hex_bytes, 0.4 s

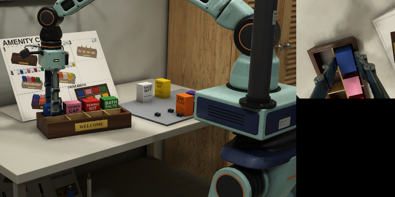R -299 443 1527, -2 100 1, -47 -2 88, 45. Base. Camera 1389, 1 26 96, 100 -2 0

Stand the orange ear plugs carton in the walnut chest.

7FE8047F680C801802A98800800800
